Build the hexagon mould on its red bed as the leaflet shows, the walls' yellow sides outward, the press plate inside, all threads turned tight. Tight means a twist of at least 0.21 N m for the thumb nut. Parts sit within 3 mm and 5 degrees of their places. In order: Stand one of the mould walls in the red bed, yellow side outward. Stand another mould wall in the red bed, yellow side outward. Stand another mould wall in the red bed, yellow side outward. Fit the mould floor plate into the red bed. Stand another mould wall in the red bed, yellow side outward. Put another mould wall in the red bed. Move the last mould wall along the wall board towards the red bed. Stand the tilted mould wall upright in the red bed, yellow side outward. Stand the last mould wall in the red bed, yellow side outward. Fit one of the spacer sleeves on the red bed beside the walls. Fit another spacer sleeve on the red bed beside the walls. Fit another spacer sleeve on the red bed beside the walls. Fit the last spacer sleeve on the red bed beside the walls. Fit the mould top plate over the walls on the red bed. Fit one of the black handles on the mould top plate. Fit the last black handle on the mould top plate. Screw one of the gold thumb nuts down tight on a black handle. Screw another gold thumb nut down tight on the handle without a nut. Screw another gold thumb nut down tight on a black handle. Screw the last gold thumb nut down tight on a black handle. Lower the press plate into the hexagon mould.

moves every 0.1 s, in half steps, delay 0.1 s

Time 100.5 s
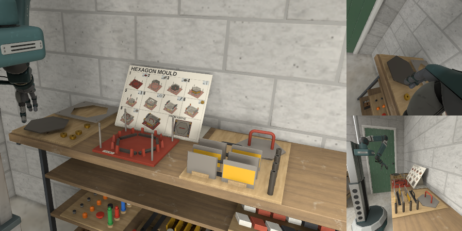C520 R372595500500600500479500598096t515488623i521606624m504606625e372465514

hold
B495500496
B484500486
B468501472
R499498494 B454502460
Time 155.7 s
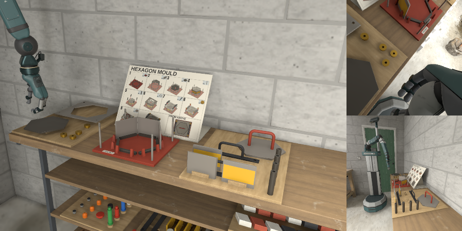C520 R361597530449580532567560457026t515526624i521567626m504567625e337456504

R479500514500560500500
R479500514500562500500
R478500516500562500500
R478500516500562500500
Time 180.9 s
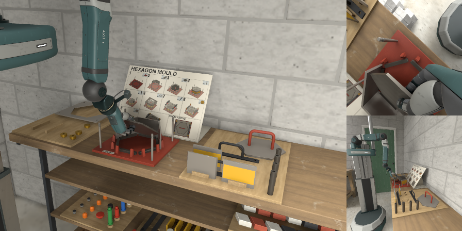C520 R462607518543526586499596472003t515548621i515566625m503567625e437478484

R503514490502500497500
R502518487
R503516490502500497500
R501512496504500498500
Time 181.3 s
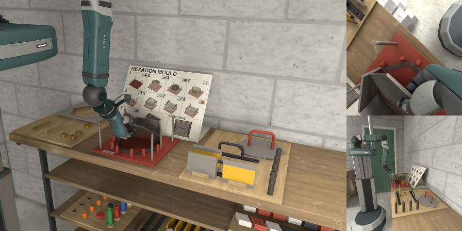C520 R463611516544526586500596471003t515548621i515566625m503566625e438482484

R498510499
hold
R500500500
hold
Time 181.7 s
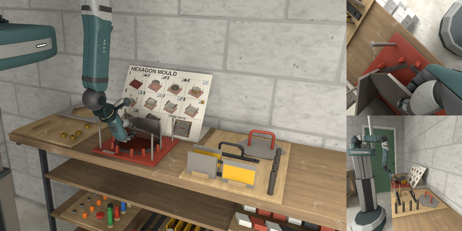C520 R463613516544525586501596472003t514548621i515566625m503566625e439485484

Rt504526484m502488495
Rt501502499i505494499m502500500
Rt505478503i505501501m503500500
Rt511475504i505500501
Rt509473503i505497500m502498500
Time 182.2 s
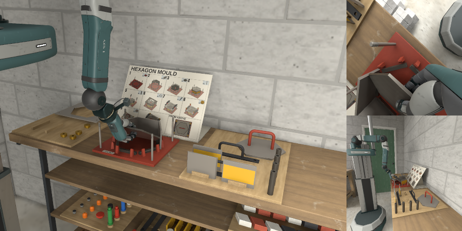C520 R463613516544524586501596473021t519533624i520569626m506569626e439485484

R502502501t498475500i505493499m500494499
Rt492487499i503489497m498491498
Rt492495499i499487496m497489497
Rt496501500i496487496m497490497
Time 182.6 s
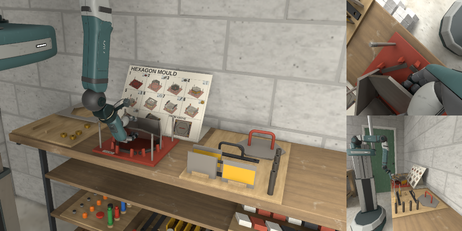C520 R463614516544524586501596473037t516513624i525565625m504565625e439485484

R500496500500500500500i495489497m498492497
Ri495493498m499497497
Ri496499500m501502499
R499498502i496504501m504507500
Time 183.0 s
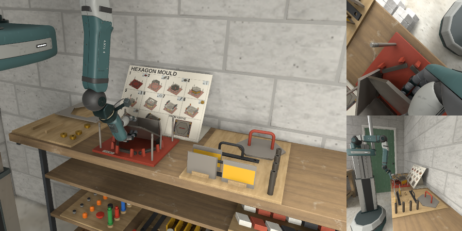C520 R463613516544524586501596473033t515514624i519561624m502562623e439485484

Ri498508502m504510502
Ri502508501m505510503
Ri506503501m505506504
Ri506494499m502497503
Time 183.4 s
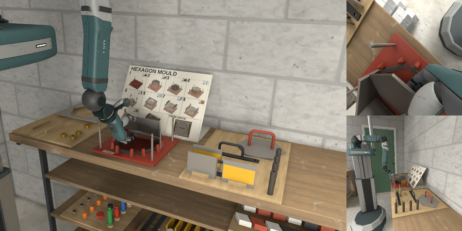C520 R463613516544525586501596472047t515514624i520576627m508576627e439485484

Ri503491498m499491501
Ri501490498
Ri501493499m499493499
Ri502495499
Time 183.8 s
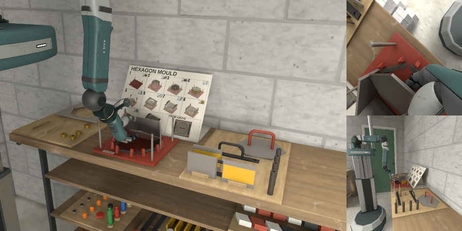C520 R463613516544525586500596472043t515514624i525572626m507572629e439485484

Ri502495499
R502500504i502495499m500494499
R501506506i501494499
R500508510502500501500i501494499
R499510512i501495499
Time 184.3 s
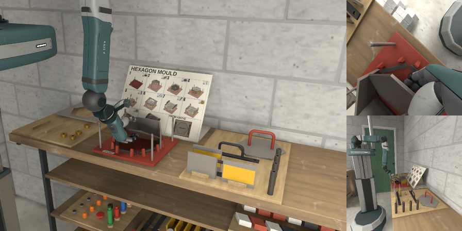C520 R463615516544524586500596473041t515514624i527570625m508570629e438486484

R499510512500500503500i501495499
R500510510i501495499
R500506510i500494498m500496499
Ri500494498
